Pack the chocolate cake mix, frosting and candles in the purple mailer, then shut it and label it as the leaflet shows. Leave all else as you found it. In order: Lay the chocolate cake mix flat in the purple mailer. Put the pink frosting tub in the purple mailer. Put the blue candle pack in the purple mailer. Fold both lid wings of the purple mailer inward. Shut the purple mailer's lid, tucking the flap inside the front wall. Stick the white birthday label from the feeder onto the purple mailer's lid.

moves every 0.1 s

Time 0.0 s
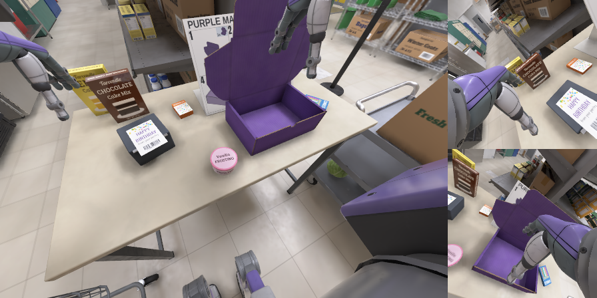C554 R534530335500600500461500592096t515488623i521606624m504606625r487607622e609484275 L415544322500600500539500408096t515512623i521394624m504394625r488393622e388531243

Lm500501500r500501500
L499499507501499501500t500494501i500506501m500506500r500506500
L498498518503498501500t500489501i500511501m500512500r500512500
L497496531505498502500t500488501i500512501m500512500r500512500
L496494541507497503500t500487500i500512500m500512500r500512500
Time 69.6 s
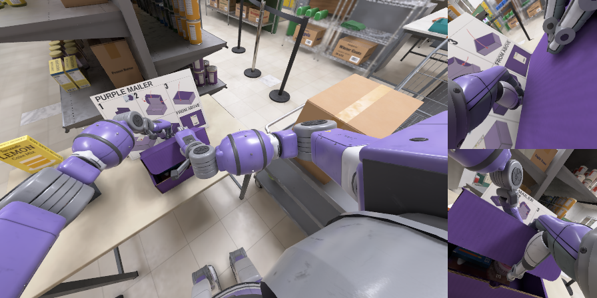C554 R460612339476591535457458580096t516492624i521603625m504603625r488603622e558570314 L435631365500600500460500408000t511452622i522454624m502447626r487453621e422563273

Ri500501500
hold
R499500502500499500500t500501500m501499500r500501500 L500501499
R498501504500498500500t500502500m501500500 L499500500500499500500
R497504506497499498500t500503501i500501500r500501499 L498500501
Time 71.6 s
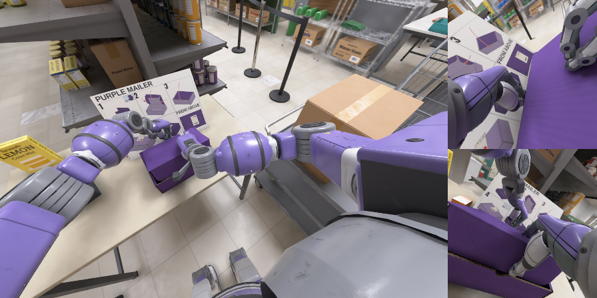C554 R461618338480593529454465581084t515499625i521597627m504598626r488596621e557571313 L433631366500600500462500407000t511454622i522452625m503447627r487449621e421563273

R502504497496500498500
R501505499494500496500 Lt502502500
R500505499492500494500m500498500e494493507
R501505499492500494500e494492507
R503505495492500494500t500499500i500501500m500499500
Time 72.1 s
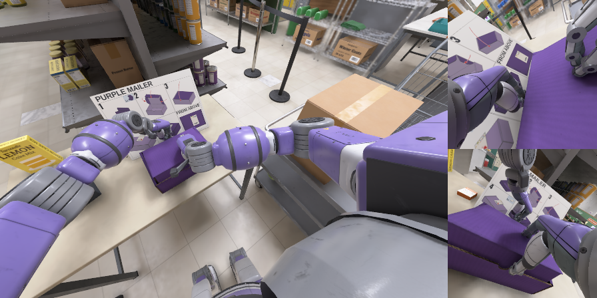C554 R462620337487598518451478585081t516501626i521596627m504598626r488595621e556569315 L433631366500600500462500407000t512455621i522452625m503448626r487449621e422563273

R505505490493500495500t500498500m500501500r500501500
R507507486494500496500t500497500i500502499m500502500r500502500
R510508484495500497500t500497500m500501500r500503500
R509508486496500497500t500497500m500501501r500503500
R508508489497500498500t500497500r500503500
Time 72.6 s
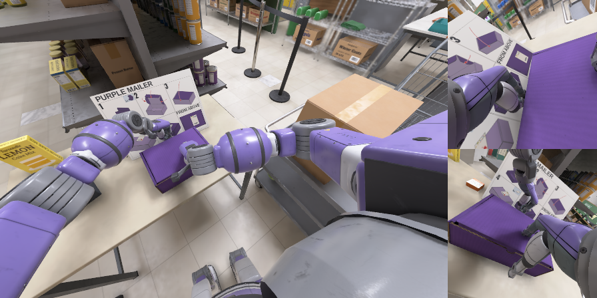C554 R466623329493599510450488586089t516496625i521597627m504603626r488598621e557569315 L433631366500600500462500407000t512456621i523451625m503448626r487449621e422563273

R505508493m500501501 Lm501502499
R504507495i500503499m500499500
R502505497m500498500
R501504499i500504499m500497500
Rm500496500
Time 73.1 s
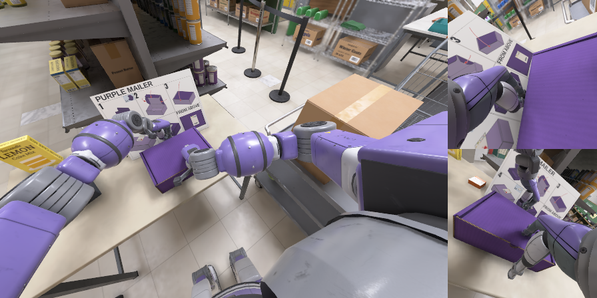C554 R467625328493599509450489586091t516495625i520598627m504606625r488600621e558571314 L433631366500600500462500407000t512456621i523451625m504448626r487449621e422563273

Ri501504499
Rm500495501
Rm500494501 Lt501500501m500503499
R501501500
R501496500m501493502 L499496502
R501488501m501493502e500492506 L498490503
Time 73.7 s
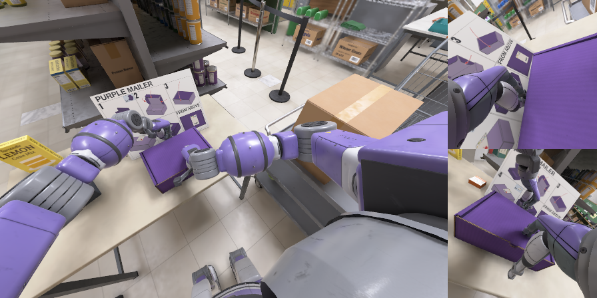C554 R468624327494599509450489586090t516495625i521601626m504601626r488600621e558570314 L433630366500600500462500407000t512456622i523451625m504448626r487449621e422563273

R500477502i500499500m500497501 L498479503
R502471503t500496499i500502499m500503499r500505500 L498470502t501500500
R511472508500502500500t499495499m499505499 L496467498501499500500t501505501i500496501m500498499r500495501
R522476515500503500500 L494469492502496499500t501515502i501487502m500490501r500491500e472492485
R530479521501504500500i500506498 L488477482505492498500t500521501i500480501m500482499r500480501
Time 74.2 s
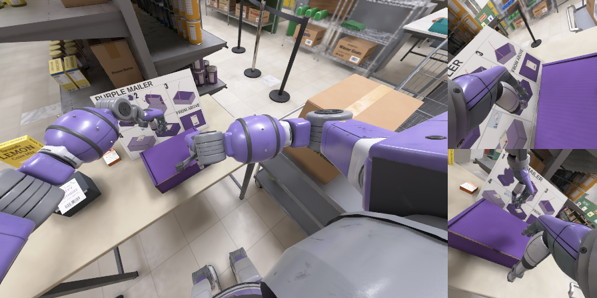C554 R474611332494599509453489588095t515491624i521598627m504604626r488605621e563564317 L431614365500600503466503406008t513465624i523442627m504442627r487442622e412558270

R536480525501505500500e533478500 L482484473508489497500t500517500i500482500m500484499r500485500
R538481527501505500500t500499500e535476498 L478490466510486497500t501510500i499489499m500490499r500490500
R539481528501505500500e535476495 L477491464511485497500i499496499r500496499
R539483527501505500500e534478493 L478496463511485497500
R538482526501505500500 L478497464512485498500t501500500i499500500
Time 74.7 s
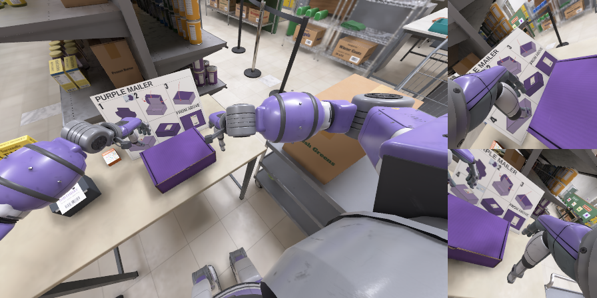C554 R493601345494599512461487591096t515490624i521600626m504604626r488605621e581552315 L420609349502598520490521403035t514479624i522428626m504429625r487428621e395563244

R539482527500506500500 L478501463512485499500
R537481526501505500500 L479502463511485500500
R531486521501504500500 L478506461511484501500t501499501
R521491514500503499500 L478508461511484501500
R512495509500502499500 L479510461511485502500
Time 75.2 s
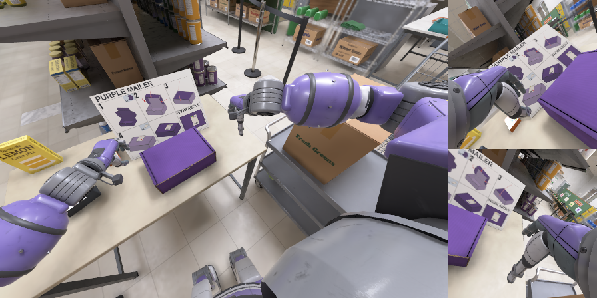C554 R511593358496599513468486594096t515490624i521600626m504604626r488605621e594542310 L407610327491590542519543412034t515478625i521428626m504429625r487428621e393571216

R506496506 L478511460511484503500
R503499502 L478512460511484504500
L479512461511484505500
L479513460511483505500
R500500500 L479512461510483505500
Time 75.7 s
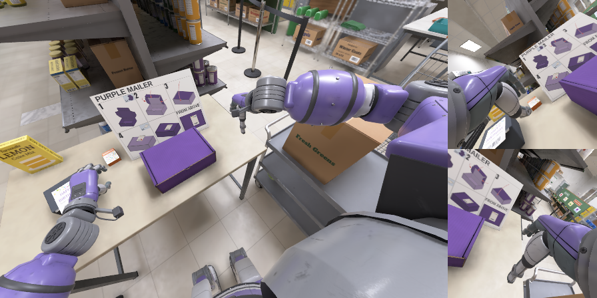C554 R512592359496599513469486594096t515490624i521600626m504604626r488605621e595541309 L395615306471578555538562432034t515477625i521428626m504429625r487428621e407581191

L478513461510483506500
L478513461509484507500e550517474
L478514461508484508500e545512480
L476514464508484508500e537510489
L478512473507487506500
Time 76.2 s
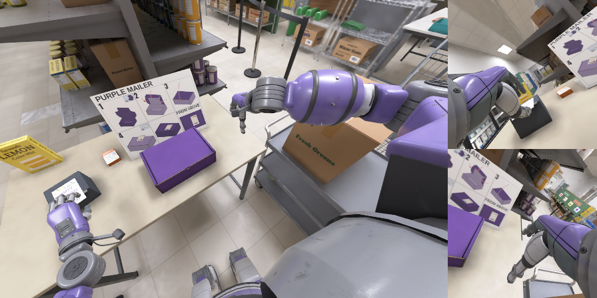C554 R512592359496599513469486594096t515490624i521600626m504604626r488605621e595541309 L382620287446563555545577455034t515477625i521428626m504429625r487428621e431588178

L482508483504491505500
L488504491502494503500
L494503495501496501500
L498502498501498501500
L499501499
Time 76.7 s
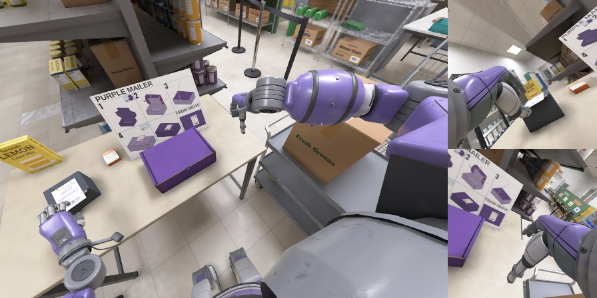C554 R512592359496599513469486594096t515490624i521600626m504604626r488605621e595541309 L377622283439559553545581462034t515477625i521428626m504429625r487428621e434590178

L499500500
hold
hold
hold
L498504502
L495507505
